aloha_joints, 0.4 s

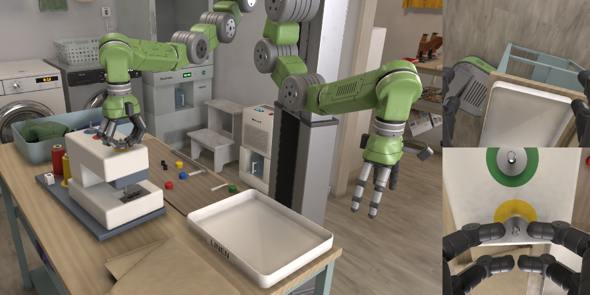R joints -39 54 8 39 135 126 -28, 550 191 1016, 0 0 -100, -92 -39 0, 19, tips 18 -17 131, 18 18 131, -18 9 127, -18 -10 128. L joints 95 -21 74 61 118 150 -123, 47 587 998, 0 0 -100, 84 55 0, 126, tips 18 74 147, 18 -74 147, -18 -74 147, -18 74 147. Torso joints 805. Base. Camera 619 1169 1422, -31 -87 -39, -94 33 1
[1.661, -0.371, 1.292, 1.059, 2.068, 2.613, -2.155, 1.00, 0.018, 0.074, 0.147, 0.018, -0.074, 0.147, -0.018, -0.074, 0.147, -0.018, 0.074, 0.147, -0.689, 0.946, 0.132, 0.686, 2.363, 2.202, -0.493, 0.15, 0.018, -0.017, 0.131, 0.018, 0.018, 0.131, -0.018, 0.009, 0.127, -0.018, -0.010, 0.128, 0.805, 0.000, 0.000, 0.000]

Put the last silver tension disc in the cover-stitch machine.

[1.661, -0.371, 1.292, 1.059, 2.068, 2.613, -2.155, 1.00, 0.018, 0.074, 0.147, 0.018, -0.074, 0.147, -0.018, -0.074, 0.147, -0.018, 0.074, 0.147, -0.688, 0.947, 0.105, 0.683, 2.394, 2.153, -0.464, 0.03, 0.018, -0.011, 0.128, 0.019, 0.008, 0.126, -0.018, 0.008, 0.126, -0.018, -0.009, 0.127, 0.805, 0.000, 0.000, 0.000]
